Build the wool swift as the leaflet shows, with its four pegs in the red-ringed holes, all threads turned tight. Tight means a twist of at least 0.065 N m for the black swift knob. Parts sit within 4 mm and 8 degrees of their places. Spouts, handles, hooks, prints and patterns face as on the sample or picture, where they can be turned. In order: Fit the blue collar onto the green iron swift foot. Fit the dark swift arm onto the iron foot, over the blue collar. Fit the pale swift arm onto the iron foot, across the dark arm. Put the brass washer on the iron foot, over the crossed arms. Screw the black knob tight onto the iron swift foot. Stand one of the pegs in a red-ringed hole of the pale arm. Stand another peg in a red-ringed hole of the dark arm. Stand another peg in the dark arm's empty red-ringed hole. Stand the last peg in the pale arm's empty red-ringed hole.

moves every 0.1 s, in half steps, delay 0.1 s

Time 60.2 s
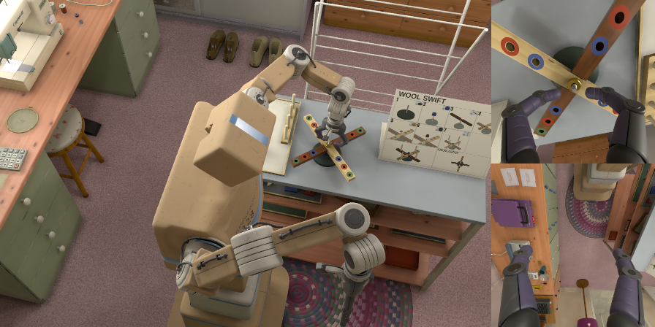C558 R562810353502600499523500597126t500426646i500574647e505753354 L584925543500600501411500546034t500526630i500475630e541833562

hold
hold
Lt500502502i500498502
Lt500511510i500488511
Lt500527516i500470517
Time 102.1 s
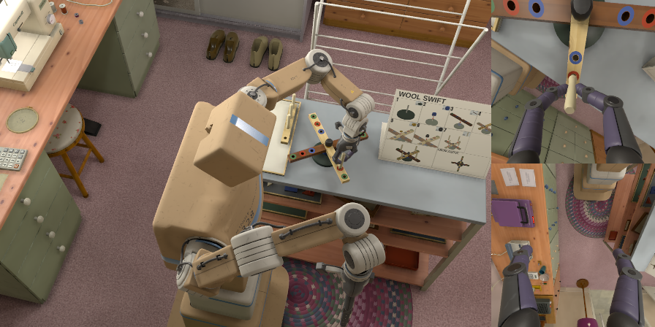C558 R563810353502600499523500597126t500426646i500574647e505753354 L593918517497600497589504546006t500510645i500487646e558826549

L498510498
L498508498
L498508498
L498508498
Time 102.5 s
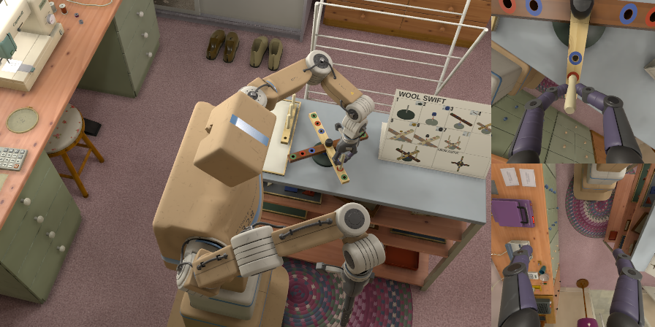C558 R563810353502600499523500597126t500426646i500574647e505753354 L593919517497600497589504546006t500510645i500487646e558826548

L498508498
L498508500
L498510500
L496510499t500473484i500541471
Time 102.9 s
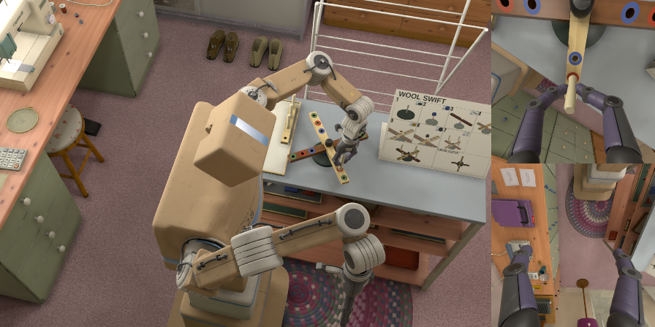C558 R562810353502600499523500597126t500426646i500574647e505753354 L593921517497600497589504546006t500510645i500487646e558827548

L496510499
hold
L498508500
L498510500
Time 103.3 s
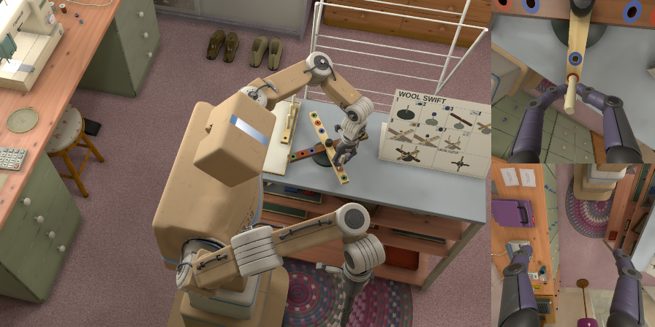C558 R563810353502600499523500597126t500426646i500574647e506753355 L593922517497600497589503546006t500510645i500487645e558828548

L496510499
L496510499
hold
L498508498
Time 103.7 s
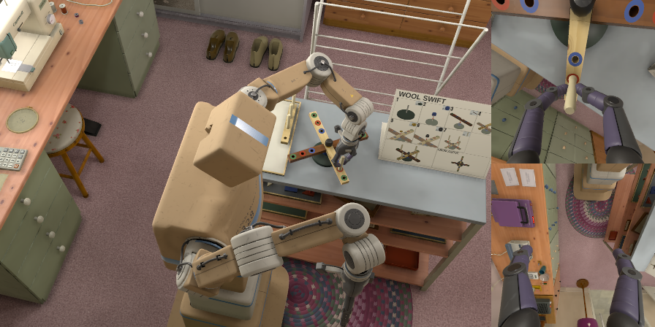C558 R563810353502600499523500597126t500426646i500574647e506753355 L593922517498600497589503546006t500510645i500487645e558828548

L498502498
L496502501
hold
hold
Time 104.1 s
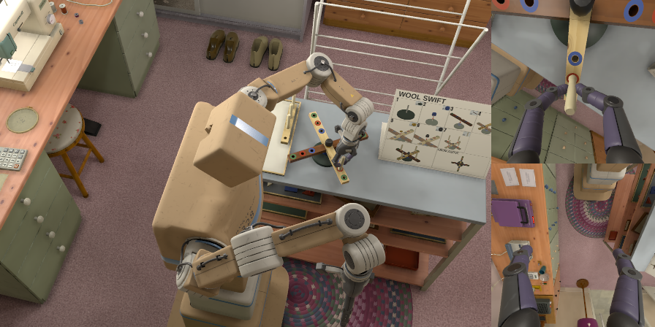C558 R563810353502600499523500597126t500426646i500574647e506753355 L593922517497600497589503546006t500510645i500487645e558828548

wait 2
L496498501
L497494503
L496492501498500500500
Lt500479489i500533480
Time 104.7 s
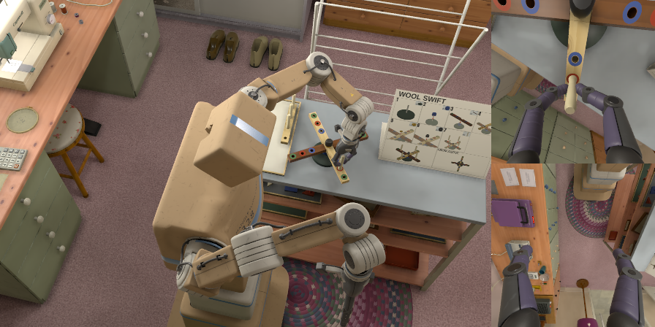C558 R563810353502600499523500597126t500426646i500574647e505753355 L593921517497600497589504546006t500510645i500487645e558827548

L498498498t500493497i500513495
Lt500501500i500499500
Lt500503500i500497500
L498500498t500504500i500495500
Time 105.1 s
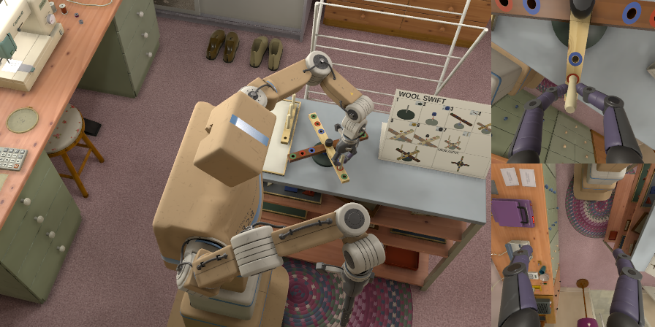C558 R563810353502600499523500597126t500426646i500574647e505753354 L593921517497600496589504546011t500512645i500485646e558827548

Lt500515500i500486500
Lt500515500
Lt500511500i500492500
hold
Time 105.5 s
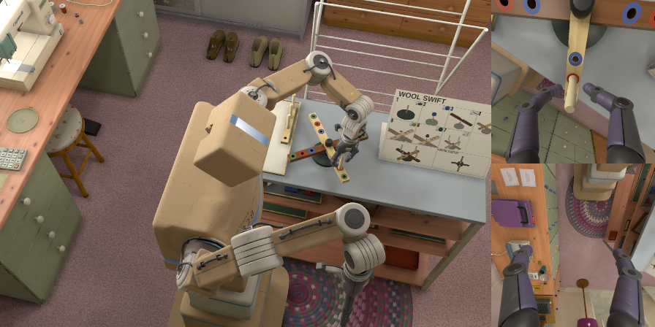C558 R563810353502600499523500597126t500426646i500574647e505753354 L593921517497600496589504546037t500527645i500473646e558827548

Lt500500501
L498498498t500496501i500504501
L498482498
L498460498t500496500i500504500
L498438498t500496499i500505499
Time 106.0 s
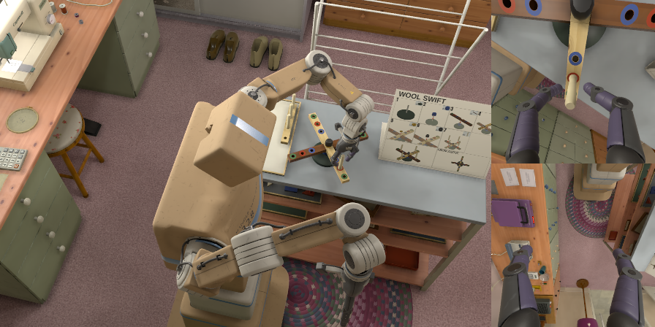C558 R563810353502600499523500597126t500426646i500574647e505753354 L593917517497600496589504546031t500524646i500476647e557825549

L496426501t500491497i500513496e498452509
L489432515502504500500t500499500i500501500e491446514
L482448529502508500500t500502501e480452519
L472470547500518500500e468462530
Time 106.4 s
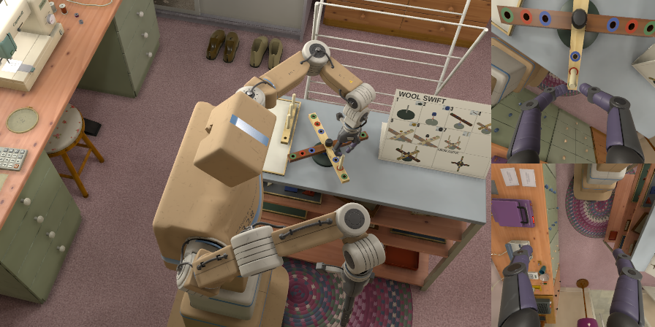C558 R563810353502600499523500597126t500426646i500574647e505753354 L592904519498600497590503544020t500519645i500483645e556818552

L464486557500528500500e459474536
L462498558500534500500e457490536
L461506556500538500500e456500534
L461508554502538500500
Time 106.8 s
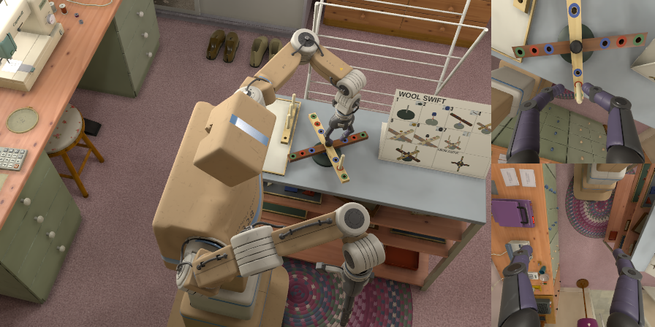C558 R562810353502600499523500597126t500426646i500574647e505753354 L584902532498600497598503521027t500522646i500479646e544814561

L460508552502538498500
L460508550500538498500
L458510552500538498500
L454510551502538500500
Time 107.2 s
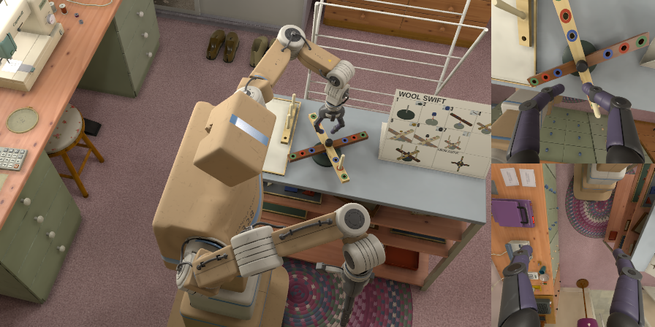C558 R562810353502600499523500597126t500426646i500574647e506753354 L577903542498600497600502498027t500522646i500479646e536816566

L454508551502538500500
L456508549502538498500
L455508547502538498500
L453508545502538500500
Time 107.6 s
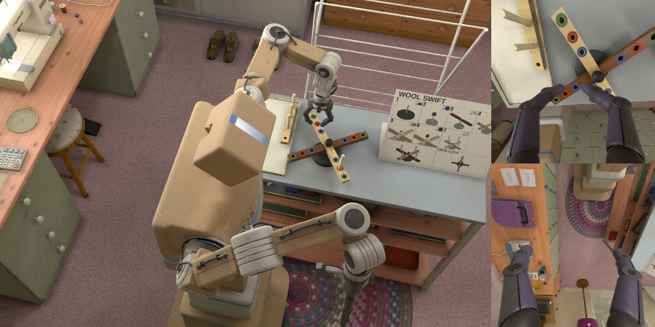C558 R562810353502600499523500597126t500426646i500574647e506753354 L567905554499600499595500468027t500522646i500479646e521820572

L451510546500538500500e448504514
L452510543500538500500e449494509
L450510544502538500500e448486507
L450510542502538498500e450482507
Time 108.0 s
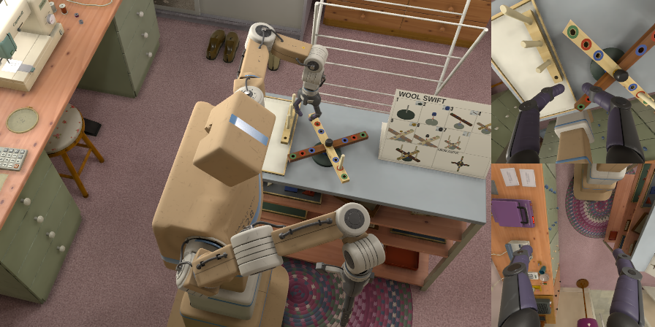C558 R562810353502600499523500597126t500426646i500574647e506753354 L557907563499600499582501443027t500522646i500479646e510819574

L452514542502536498500e452478505
L450522540502530498500
L453532535502522500500
L466536524
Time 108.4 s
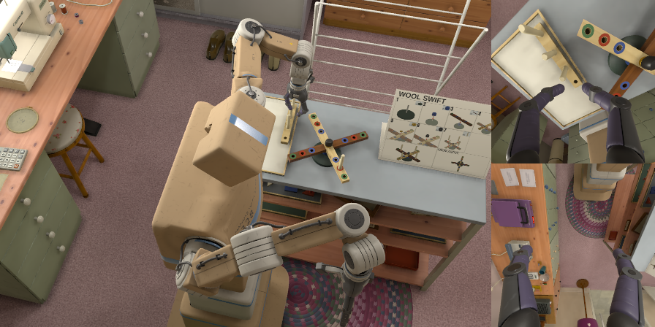C558 R562810353502600499523500597126t500426646i500574647e506754354 L547911572499600500568500427027t500522646i500479646e501816574

L484532510500504500500
L494520501
hold
L498502498
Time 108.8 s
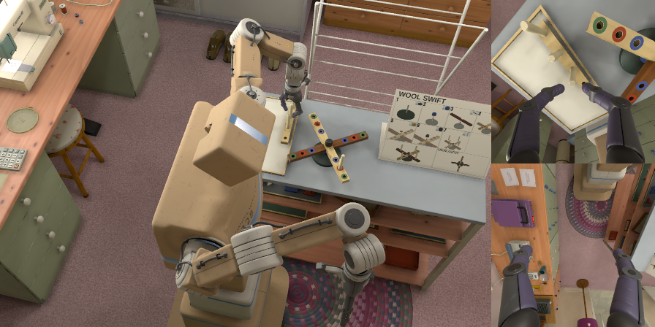C558 R563810353502600499523500597126t500426646i500574647e506754354 L545915573499600500567500426027t500522646i500479646e501816574

hold
hold
hold
hold
L497516497
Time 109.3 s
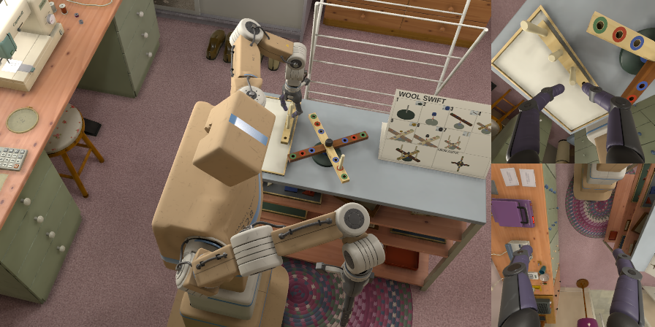C558 R562810353502600499523500597126t500426646i500574647e506754354 L545915573499600500567500426027t500522646i500479646e501816574

L497534497
L498544498
L498546498502500498500
L498548498
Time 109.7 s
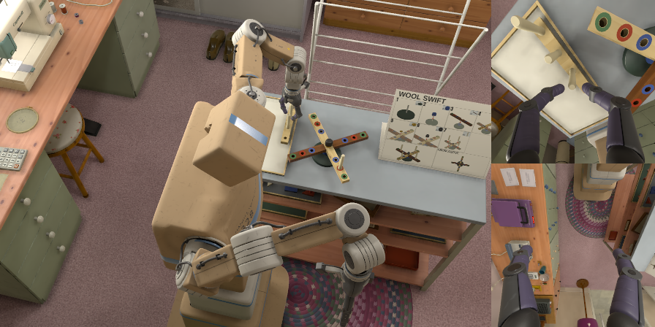C558 R562810353502600499523500597126t500426646i500574647e506754354 L545922573499600500567500426027t500522646i500479646e505817574

L498546498
L498538498
L498530498
hold
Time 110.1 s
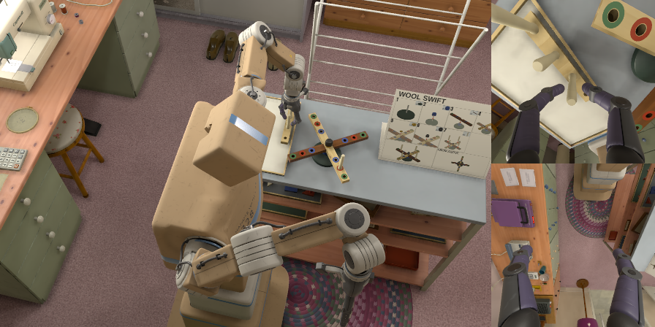C558 R563810353502600499523500597126t500426646i500574647e506754354 L545931573500600500567500426027t500522646i500479646e511819574

L498506498
hold
Lt500495500i500505500
hold
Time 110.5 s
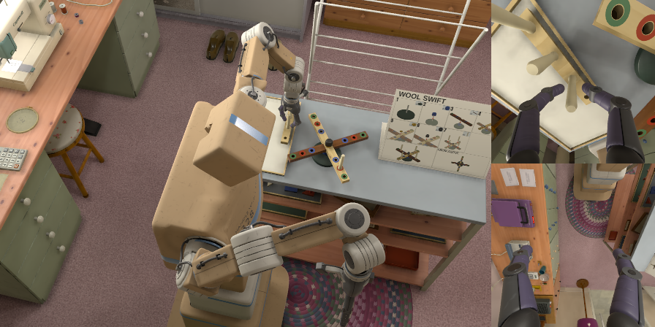C558 R562810353502600499523500597126t500426646i500574647e506753354 L545932573500600500567500426027t500522646i500479646e511819574

Lt500495500
Lt500495500i500505500
Lt500495500i500505500
Lt500495500i500505500
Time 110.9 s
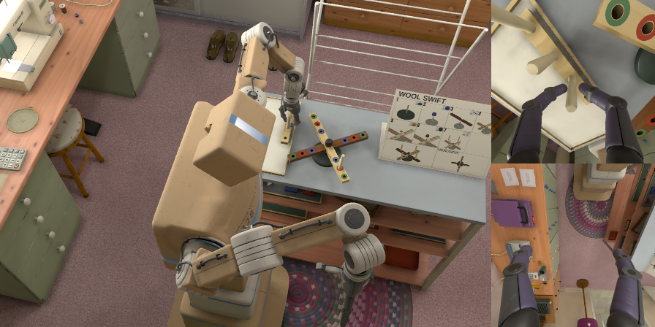C558 R562810353502600499523500597126t500426646i500574647e506754354 L545932573500600500567500426014t500516646i500484647e511819574

Lt500495500i500505500
Lt500494498i500508497
Lt500483491i500525486
Lt500474484i500539474
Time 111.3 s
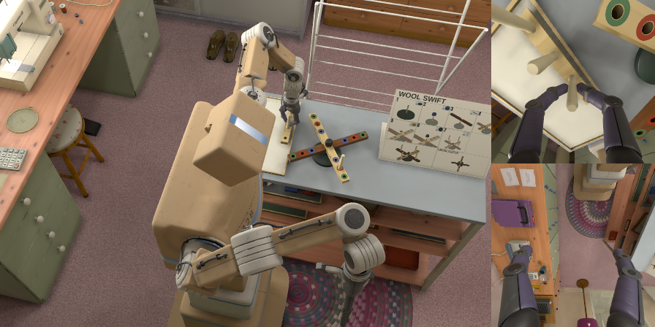C558 R562810353502600499523500597126t500426646i500574647e506754354 L545932573500600500567500426009t500512647i500486647e511819574

L498498498t500471482i500542471
L498482498
L502462498
L519446494
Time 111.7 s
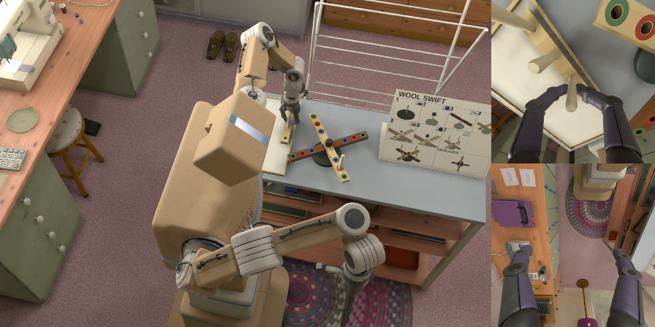C558 R563810353502600499523500597126t500426646i500574647e506754354 L545929573500600500567500426005t500510645i500488646e508818574

L542442485500504500500
L569450476500510500500
L588460470500516500500
L599470466500518500500
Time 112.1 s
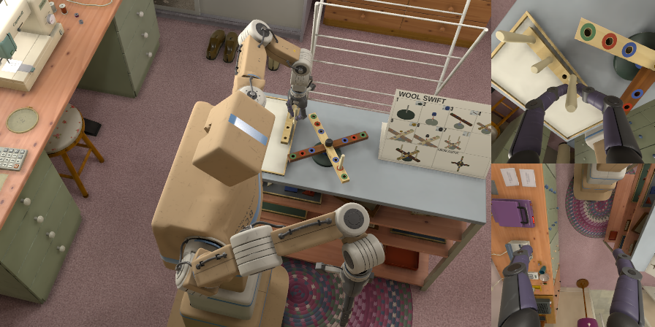C558 R562810353502600499523500597126t500426646i500574647e506754355 L556918570501600500563500423005t500510645i500488646e514818573

L603478465500520500500
L603482465500520500500
L599482466500520500500
L601482465500520500500
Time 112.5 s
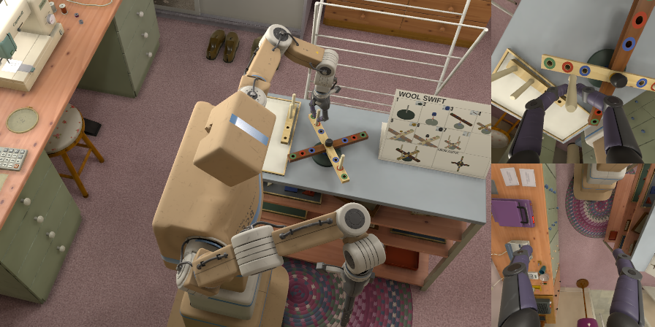C558 R563810353502600499523500597126t500426646i500574647e506753354 L577913563500600500552500415005t500510645i500488646e532820568

L603482465500520500500e600498445
L603484465502520500500
L597488466502518498500
L577504470502514500500e583498424
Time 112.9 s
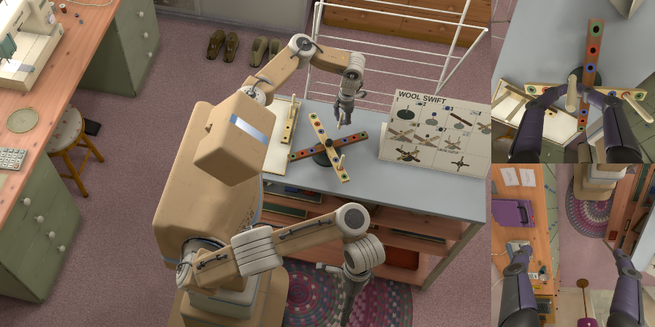C558 R563810353502600499523500597126t500426646i500574647e505753354 L599910556500600499539500408005t500510645i500488646e552821555

L559518481502508500500
L535526490
L509530496
L498520498
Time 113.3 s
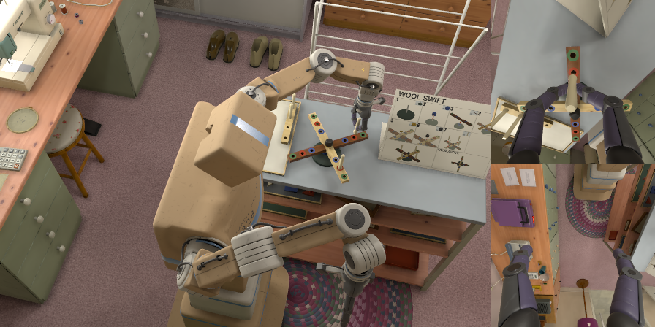C558 R563810353502600499523500597126t500426646i500574647e505753354 L610914553499600500534500406005t500510645i500488646e561823545

hold
L498502498
hold
hold
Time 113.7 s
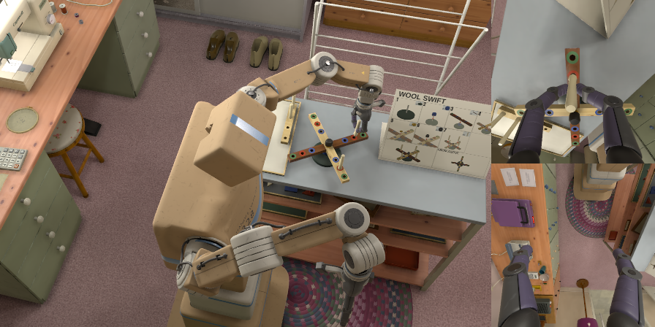C558 R562810353502600499523500597126t500426646i500574647e505753354 L610915553500600500535500406005t500510645i500488646e561824544

hold
hold
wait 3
L493500497
hold
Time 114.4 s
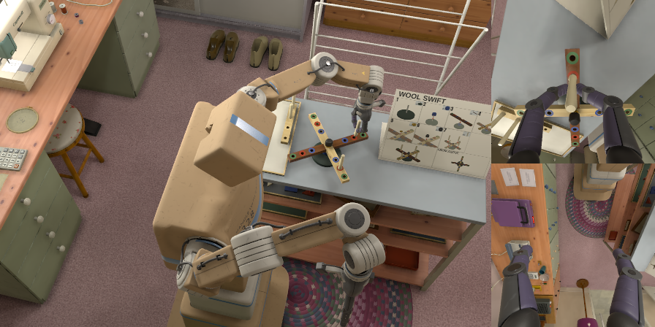C558 R563810353502600499523500597126t500426646i500574647e505753354 L610915553500600500535500406005t500510645i500488646e561824545

L496498499
hold
hold
L495502497
L493504495502500500500
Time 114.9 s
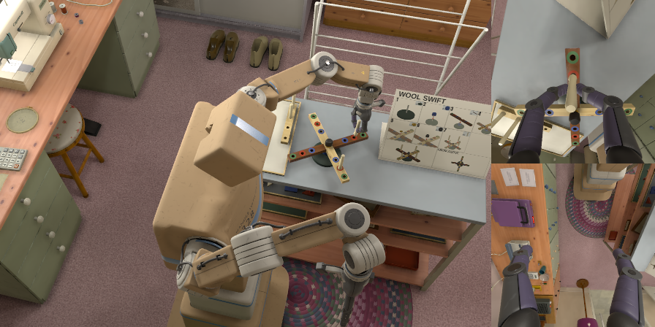C558 R563810353502600499523500597126t500426646i500574647e505753354 L610915553500600500535500406005t500510645i500488646e561824545

L492504494
L492504494502500500500
L493506497
L495510497
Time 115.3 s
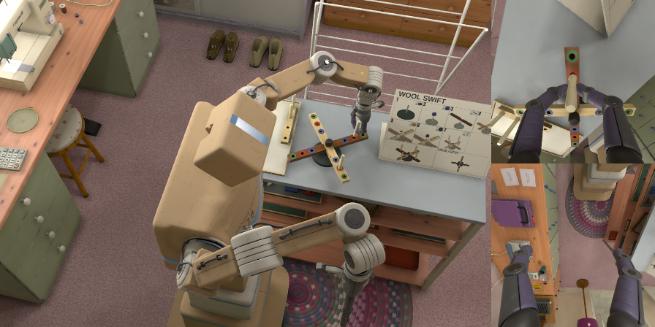C558 R563810353502600499523500597126t500426646i500574647e505753354 L609916552500600501535501406005t500510645i500488646e560824546

L496512499
L498512498
L498510498
L497510497
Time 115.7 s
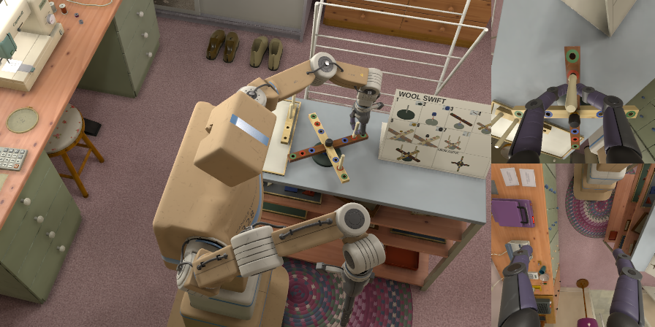C558 R563810353502600499523500597126t500426646i500574647e505753354 L609918552500600501535501406005t500510645i500488646e561825545

L496510499502500500500
L496512499
L496512499
L498512498
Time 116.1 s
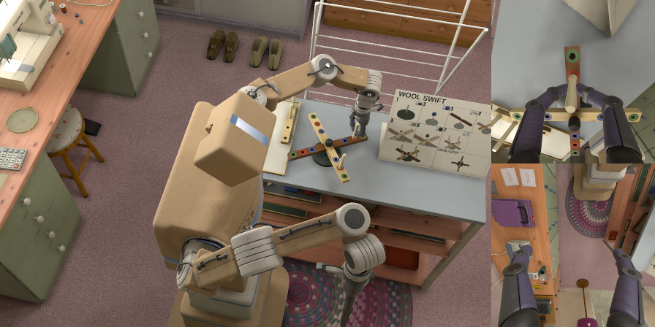C558 R563810353502600499523500597126t500426646i500574647e505753354 L609920552500600502535502406005t500510645i500488646e561827544

L498512498
L496512499
L496510499
L496510499t500474484i500542471
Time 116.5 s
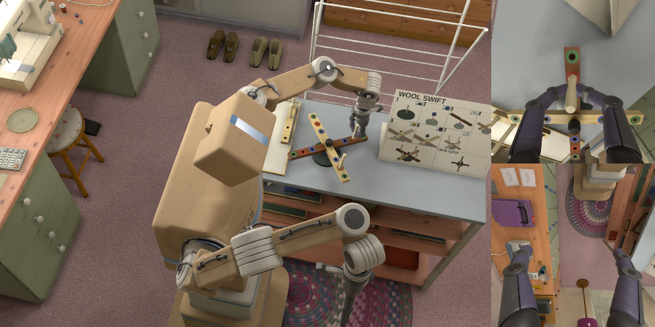C558 R562810353502600499523500597126t500426646i500574647e505753354 L609922552500600502535502406005t500510645i500488646e561827544

hold
hold
hold
L497504497500474500500
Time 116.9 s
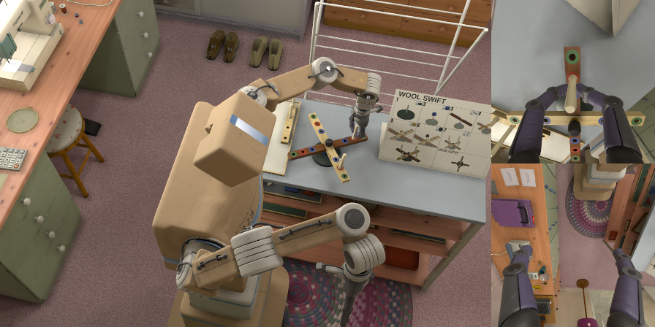C558 R563810353502600499523500597126t500426646i500574647e505753354 L609923552500600502535502406005t500510645i500488646e561828543

L497506497500428500500
L498506498500394500500
L498506498500380500500
L495502497500538500500
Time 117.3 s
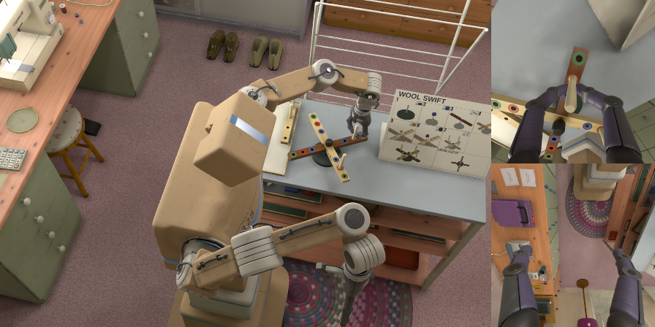C558 R563810353502600499523500597126t500426646i500574647e505753354 L610923552499600502578501437005t500510645i500488646e563831541

hold
hold
hold
hold
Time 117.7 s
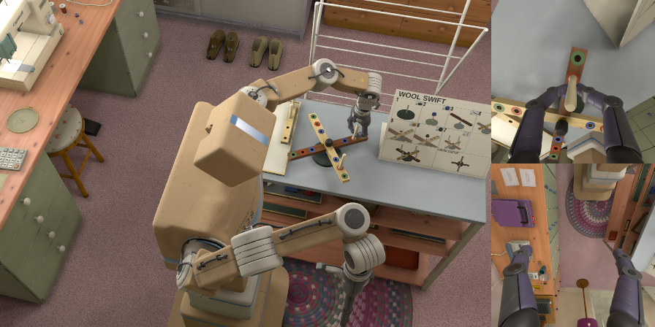C558 R563810353502600499523500597126t500426646i500574647e505753354 L610923552500600502557502418005t500510645i500488646e562829542

hold
L493496497
L493490497500500502500
hold
L496494499t500480489i500534480
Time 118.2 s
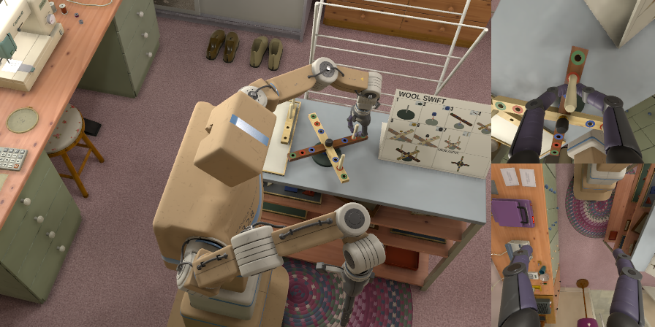C558 R563810353502600499523500597126t500426646i500574647e505753354 L609922552499600502557502418005t500510645i500488646e562828543

Lt500493497i500513495
Lt500501500i500499500
L497500497t500503500i500497500
Lt500504500i500495500
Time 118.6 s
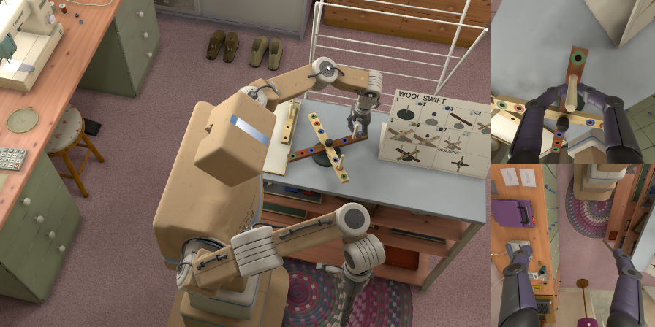C558 R563810353502600499523500597126t500426646i500574647e505753354 L609921552499600502557502418010t500513645i500486646e562828543

Lt500515500i500486500
Lt500515500
Lt500510500i500491500
hold
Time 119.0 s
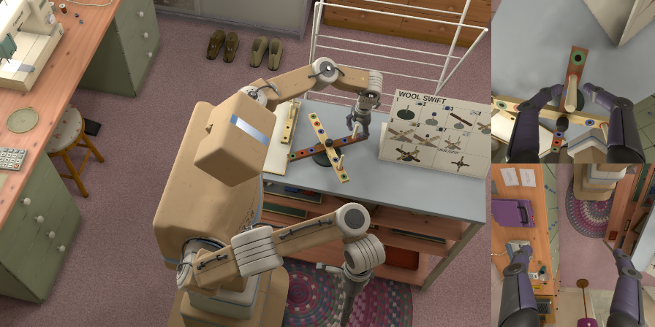C558 R563810353502600499523500597126t500426646i500574647e505753354 L609921552499600502557502418036t500527645i500474646e562828543

Lt500500501
L496496499t500497501i500504501
L496480499t500496500i500504500
L496460499t500496500i500505500
L496438499t500493498i500510497
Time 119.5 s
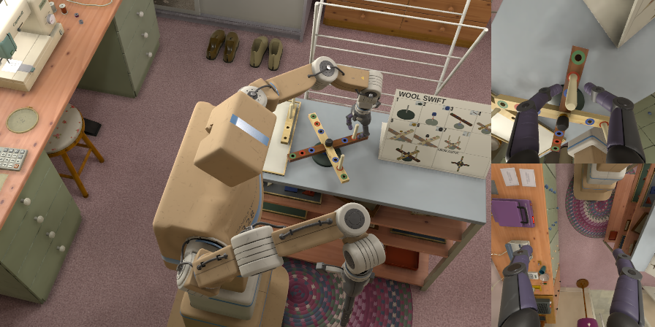C558 R563810353502600499523500597126t500426646i500574647e505753354 L609918552499600502557502418031t500524646i500476647e561825545

L494424499t500499500i500501500
L481432506e483446524
L463448517500498500500t500502501i500497501e467452536
L434472533498494500500
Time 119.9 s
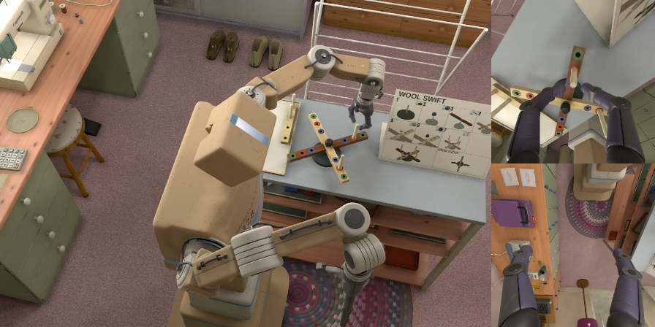C558 R563810353502600499523500597126t500426646i500574647e505753354 L607905553499600502557502418026t500522646i500479646e556816551

L412490546498492500500
L402504555500492500500
L403510552500492500500
R495506497 L401514553498492500500
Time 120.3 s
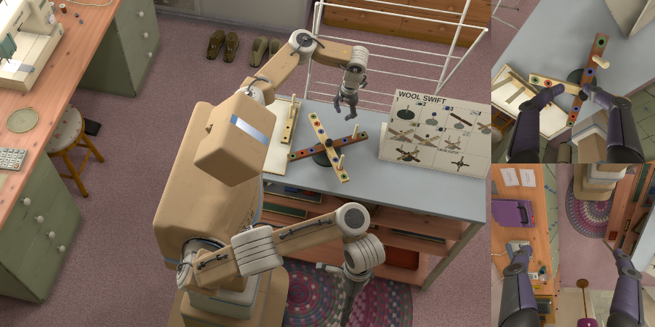C558 R562810353502600499523500597126t500426646i500574647e505753354 L590903563500600501562501421027t500522646i500479646e538816565

L401516553498490500500
L405514552500490500500
L401516553500490500500
L403518552500492500500
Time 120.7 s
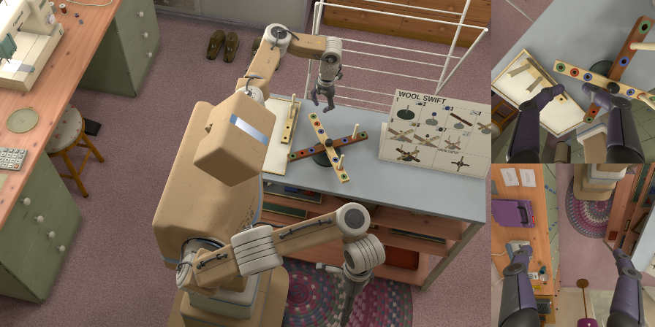C558 R562810353502600499523500597126t500426646i500574647e506753354 L570905574500600501567500426027t500522646i500479646e518820573

L405520552500492500500e421492514
L420526545500494500500e442482507
L434534535500496500500
L460536521
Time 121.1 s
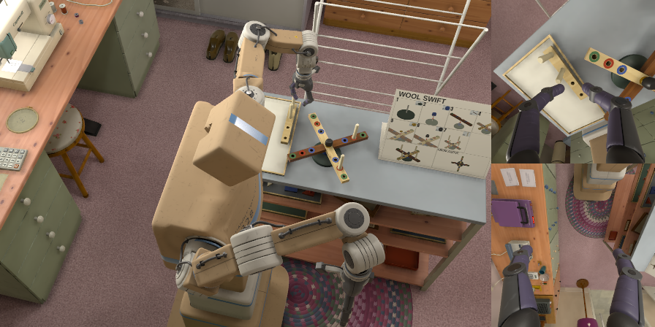C558 R562810353502600499523500597126t500426646i500574647e506754355 L552910585500600500571500429027t500522646i500478646e504818574

L482532510
L492520502
L498508498
hold
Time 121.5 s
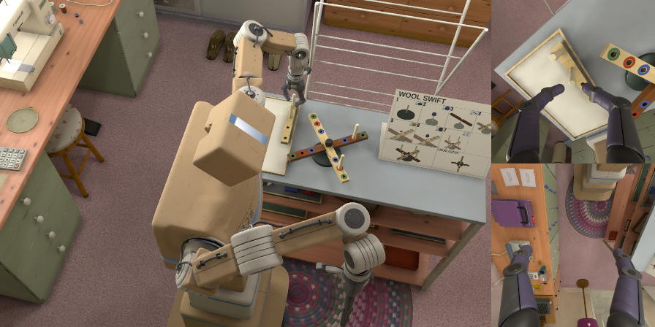C558 R563810353502600499523500597126t500426646i500574647e506754355 L548916587500600500571500429027t500522646i500478646e504818574

hold
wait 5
L500502498
hold
hold
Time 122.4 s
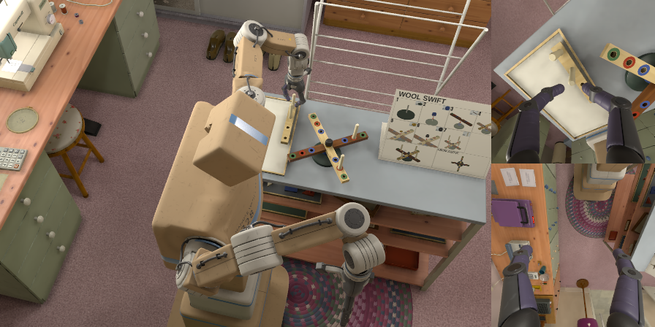C558 R562810353502600499523500597126t500426646i500574647e506754355 L549916587500600500571500429027t500522646i500478646e504818574

hold
L498516498
L498532498
L498544498
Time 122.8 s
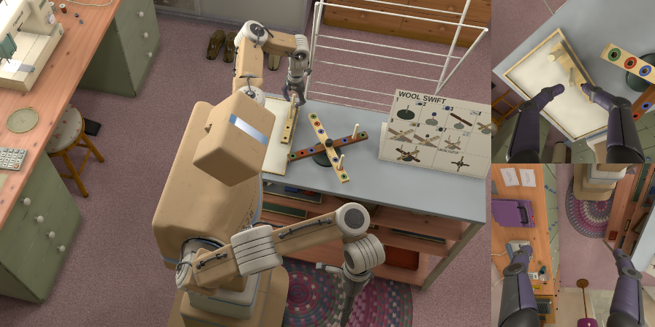C558 R562810353502600499523500597126t500426646i500574647e506754355 L549919587500600500571500429027t500522646i500478646e506819574

L498546500500502500500
L498548500
L498544498
L498538498
